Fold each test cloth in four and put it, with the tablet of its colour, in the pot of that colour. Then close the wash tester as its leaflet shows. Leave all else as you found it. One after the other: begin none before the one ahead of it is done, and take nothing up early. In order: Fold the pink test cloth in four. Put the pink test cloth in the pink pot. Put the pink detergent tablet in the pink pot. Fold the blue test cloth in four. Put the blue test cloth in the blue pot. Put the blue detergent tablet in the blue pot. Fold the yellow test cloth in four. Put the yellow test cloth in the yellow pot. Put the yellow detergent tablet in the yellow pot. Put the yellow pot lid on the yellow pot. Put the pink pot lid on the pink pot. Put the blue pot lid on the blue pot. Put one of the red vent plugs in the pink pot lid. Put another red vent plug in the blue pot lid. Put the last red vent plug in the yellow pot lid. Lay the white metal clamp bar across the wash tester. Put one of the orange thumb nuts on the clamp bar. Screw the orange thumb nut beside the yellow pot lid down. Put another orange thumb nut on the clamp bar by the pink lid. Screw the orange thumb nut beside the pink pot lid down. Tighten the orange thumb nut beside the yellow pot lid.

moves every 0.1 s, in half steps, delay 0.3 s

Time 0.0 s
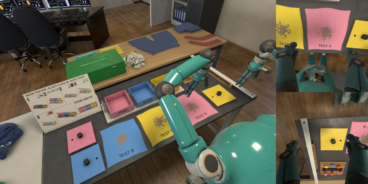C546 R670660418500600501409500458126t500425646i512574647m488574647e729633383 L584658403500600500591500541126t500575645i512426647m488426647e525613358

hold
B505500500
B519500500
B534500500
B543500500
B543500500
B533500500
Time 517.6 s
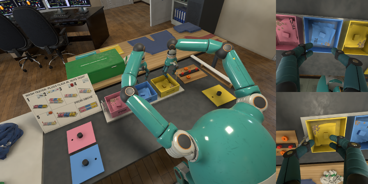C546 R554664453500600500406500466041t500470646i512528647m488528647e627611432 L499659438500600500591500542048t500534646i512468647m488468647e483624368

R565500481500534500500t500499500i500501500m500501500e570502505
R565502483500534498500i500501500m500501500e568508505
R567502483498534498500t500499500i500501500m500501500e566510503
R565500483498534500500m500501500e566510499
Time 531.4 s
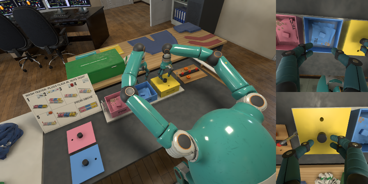C546 R545671458500600500411500454044t500469645i512530647m488530646e616625436 L499659438500600500591500542048t500534646i512468647m488468647e483624368

R567488445500480500500
R564492451500478500500
R562496457498480498500
R562502465498482498500e560496501
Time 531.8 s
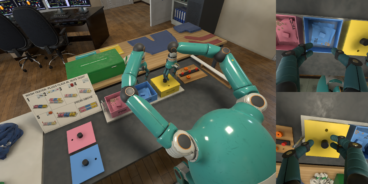C546 R556667448499600501419500442044t500469645i512530647m488530646e631621438 L499659438500600500591500542048t500534646i512468647m488468647e483624368

R561504471498482500500e562496499
R563504473498482500500
R565506475498482500500
R567510479498480498500
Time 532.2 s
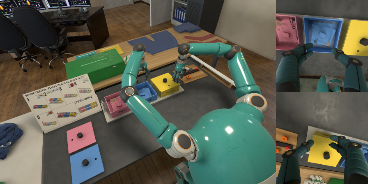C546 R569667439500600501428501430044t500469645i512530647m488530646e645620439 L499659438500600500591500542048t500534646i512468647m488468647e483624368

R569510483498482498500
R571514485498482500500
R571518487500482500500
R566518491500484500500
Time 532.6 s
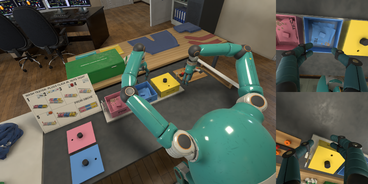C546 R584669434500600500439500421044t500469645i512530647m488530646e660622438 L499659438500600500591500542048t500534646i512468647m488468647e483624368

R556516495498486500500
R540514498498490498500e539504484
R524508499500494498500
R512504501
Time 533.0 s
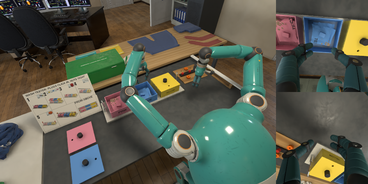C546 R599672432499600500450500414044t500469645i512530647m488530646e674626434 L499659438500600500591500542048t500534646i512468647m488468647e483624368

R504502500
hold
hold
B500502500
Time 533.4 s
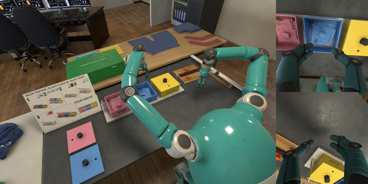C546 R604674432500600500453500412044t500469645i512530647m488530646e678626432 L499659438500600500591500542048t500534646i512468647m488468647e483624368

B501505500
B502510500
B503516500
B504522500
B505526500
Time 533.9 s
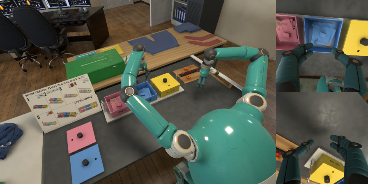C546 R602674431500600500453500412044t500469645i512530647m488530646e676626432 L498659437500600500591500542048t500534646i512468647m488468647e481624368

B506529501
B506532501
B507534500
B507536500
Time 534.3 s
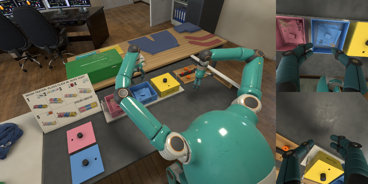C546 R592674429500600500453500412044t500469645i512530647m488530646e665626429 L488659435500600500591500542048t500534646i512468647m488468647e471624365

B507536500
B507535501
B506533501
B506531500
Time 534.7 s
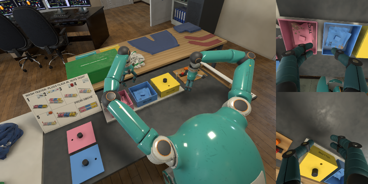C546 R577674425500600500453500412044t500469645i512530647m488530646e649626425 L472659431500600500591500542048t500534646i512468647m488468647e455624361

B506528500
B505524500
B503520500
B502515500
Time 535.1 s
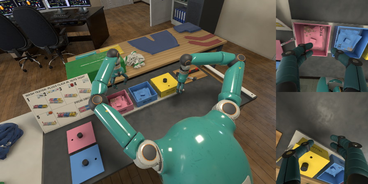C546 R563674421500600500453500412044t500469645i512530647m488530646e635626422 L458659427500600500591500543048t500534646i512468647m488468647e441624357

B502510500
hold
hold
hold
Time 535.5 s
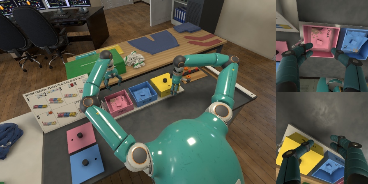C546 R555674419500600500453500412044t500469645i512530647m488530646e629626420 L450659425500600500590500543048t500534646i512468647m488468647e435624355

hold
hold
hold
hold
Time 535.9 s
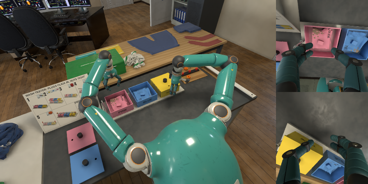C546 R555674419500600500453500412044t500469645i512530647m488530646e629626420 L450659425500600500591500543048t500534646i512468647m488468647e435624356

hold
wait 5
L498500490500504500500
L497500478500508500500
L496500460500514500500
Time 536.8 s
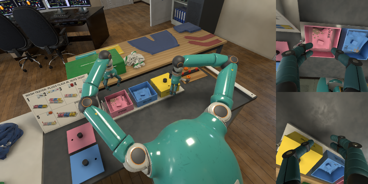C546 R555674419500600500453500412044t500469645i512530647m488530646e629626420 L450659425500600500591500543048t500534646i512468647m488468647e435624355

L493502444500520500500
L487504431500526500500
L482506423498530500500t500499500m500501500
L476506425498530498500
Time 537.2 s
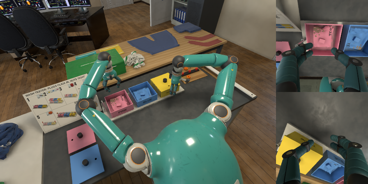C546 R555674419500600500453500412044t500469645i512530647m488530646e629626420 L449659418500600501594500535048t500534646i512468647m488468647e428625348

L471508429498530498500
L465510436498530500500
L459510444498530500500
L452512448500530500500
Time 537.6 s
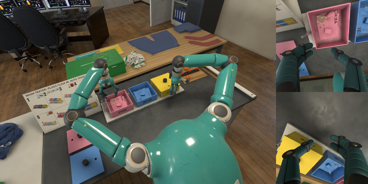C546 R555674419500600500453500412044t500469645i512530647m488530646e629626420 L444660402500600501599500514048t500533646i512468647m488468647e419627334

L446514447500528500500e479510435
L438518447498528500500e483508435
L436520449498528500500
L434522451500528500500
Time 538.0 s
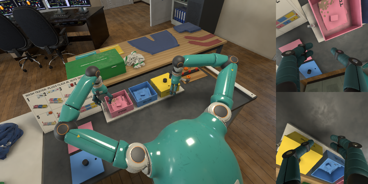C546 R555674419500600500453500412044t500469645i512530647m488530646e629626420 L435663390500600501600501491047t500533646i512468647m488468647e413629320

L432524451500528500500
L432528453500528500500
L434530457500528500500
L436532461500524500500
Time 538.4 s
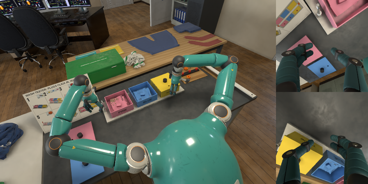C546 R555674419500600500453500412044t500469645i512530647m488530646e629626420 L421667379500600500595500470047t500533646i512468647m488468647e411632306

L440536463500520500500
L443544467498516502500
L447550469500512502500
L453550474500510500500
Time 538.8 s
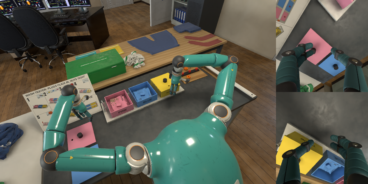C546 R555674419500600500453500412044t500469645i512530647m488530646e629626420 L406674369501600501588500452047t500533646i512468647m488468647e410635296

L461546478500506500500
L473534487500504500500
L484520491
L494510496500502502500
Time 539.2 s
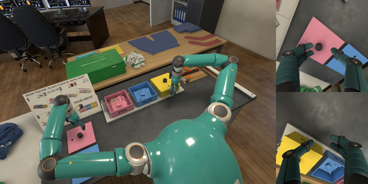C546 R554674419500600500453500412044t500469645i512530647m488530646e629626420 L395685363500600500583500444047t500533646i512468647m488468647e411636290

hold
hold
hold
hold
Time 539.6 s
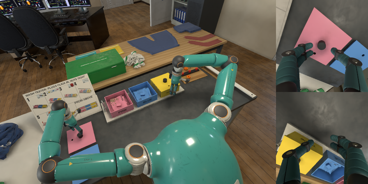C546 R555674419500600500453500412044t500469645i512530647m488530646e629626420 L392689361500600500582500443047t500533646i512468647m488468647e411636289

L498506500i500501500
L496514496
L494528492
L494538492t500498499i500502499m500502499
L494542494m500501500
